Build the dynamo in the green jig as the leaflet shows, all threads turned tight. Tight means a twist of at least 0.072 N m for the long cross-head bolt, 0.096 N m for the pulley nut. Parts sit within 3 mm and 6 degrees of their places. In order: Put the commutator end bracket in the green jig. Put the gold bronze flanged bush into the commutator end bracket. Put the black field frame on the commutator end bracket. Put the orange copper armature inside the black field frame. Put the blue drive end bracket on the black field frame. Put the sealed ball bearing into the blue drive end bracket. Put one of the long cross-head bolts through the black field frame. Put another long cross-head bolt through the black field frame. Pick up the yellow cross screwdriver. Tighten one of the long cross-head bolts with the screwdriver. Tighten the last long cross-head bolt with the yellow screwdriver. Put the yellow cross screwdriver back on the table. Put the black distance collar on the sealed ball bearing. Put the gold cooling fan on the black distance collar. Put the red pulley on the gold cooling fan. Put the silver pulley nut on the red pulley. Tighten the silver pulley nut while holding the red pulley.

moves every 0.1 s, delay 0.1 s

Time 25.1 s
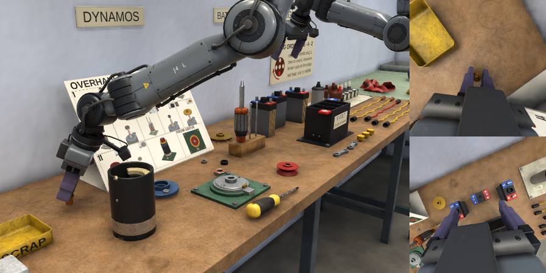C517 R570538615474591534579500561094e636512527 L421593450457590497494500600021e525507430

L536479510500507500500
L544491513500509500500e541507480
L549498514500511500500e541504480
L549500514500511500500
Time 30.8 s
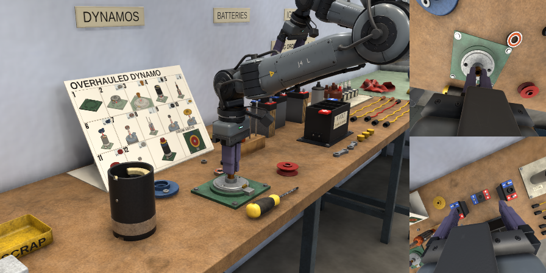C517 R570538615474591534579500561094e636512527 L514593476500600500558500582013e574507416

L503516497
L504517497
L504516496
L505517496
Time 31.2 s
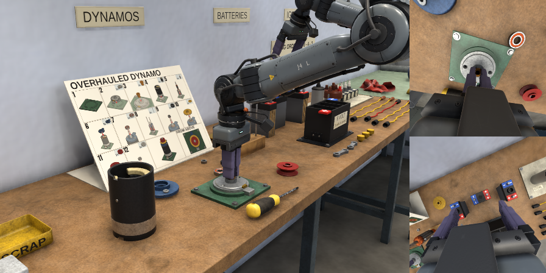C517 R569538615474591534579500561094e636512527 L514596476499600501558500582013e574507416

hold
hold
L503510498
L501504499
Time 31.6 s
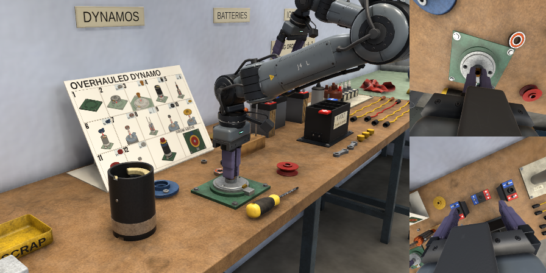C517 R569538615474591534579500561094e636512527 L514596476499600501558500582013e574507416

L501501500
L500499501
L500498501
hold
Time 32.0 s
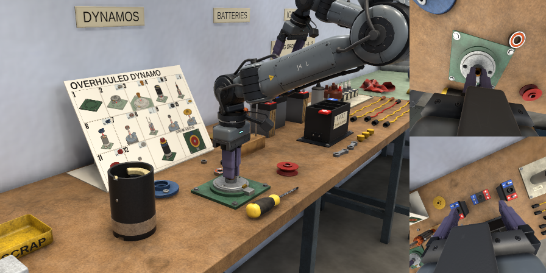C517 R570538615474591534579500561094e636512527 L514595476500600500558500582013e574507416

hold
hold
R500499500 L500499500
R500493500e502492501 L500493500e499492499
R500485500e502484501 L500485500e499484499
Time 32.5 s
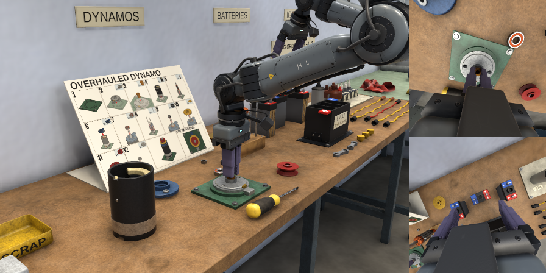C517 R570536615474591534579500561094e636511527 L514594476500600500558500582013e574506416

R500479500e501479500 L499479500e500479500
R500475500e498479500 L499475500e501479499
R500476500e498480500 L500475500e501479499
R500479500e500480501 L500479500e500480500
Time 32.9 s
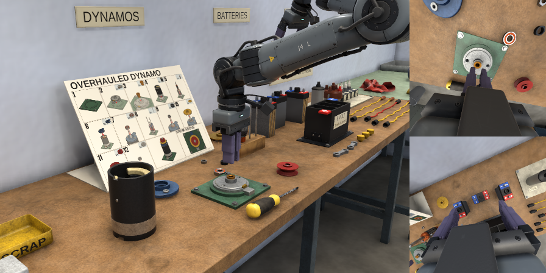C517 R570527615474591534579500561094e635504527 L514584476500600500558500582013e574499416

R500480500e501480501 L501481500e500480500
R500480500e500480501 L500481500e500480500
R500481500e500480500 L500481500e500480500
R500481500e501480500 L500481500e500480500
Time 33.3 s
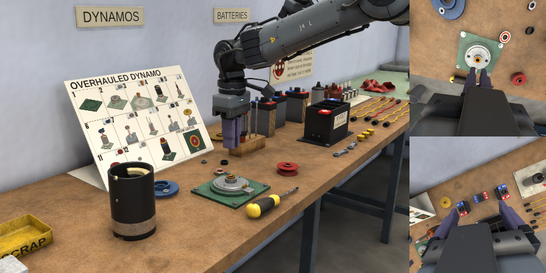C517 R570517615474591534579500561094e635493527 L514574476500600500558500582013e574488416

R500484500e503480501 L500484500e499481501
R500491500e504484501 L500491500e498485502
hold
hold
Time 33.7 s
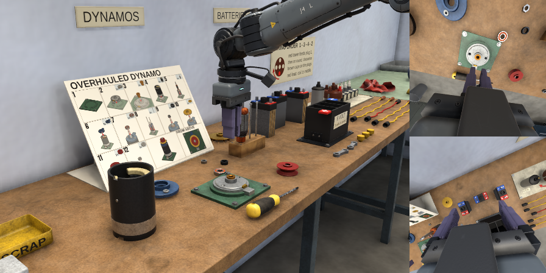C517 R570513615474591534579500561094e636487527 L514570476500600500558500582013e573482416

L500499500
hold
hold
L499501498
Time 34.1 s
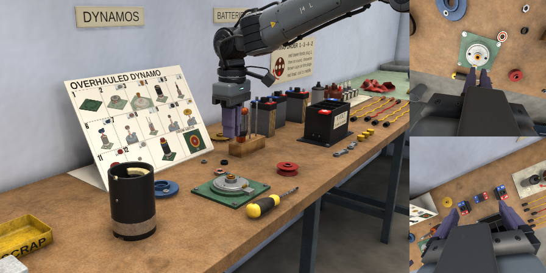C517 R570513615474591534579500561094e636487527 L514570476500600500558500582013e573482416

L494502492500501502500
L485505481500503505500
L475508468500505507500e490495478
L467508457500508509500e486492469
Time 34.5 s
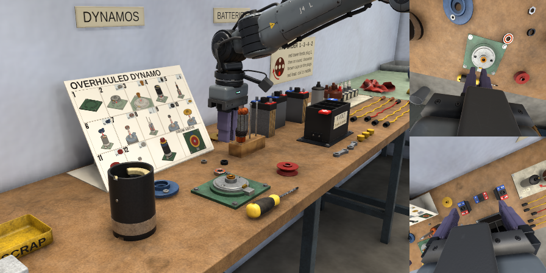C517 R570513615474591534579500561094e636487527 L508572468494600500561504579013e571480411

L460506448501511511500e484489463
L456501442502513511500e481484459
L455495439504515510500e477480456
L455487440505517508500e473475455
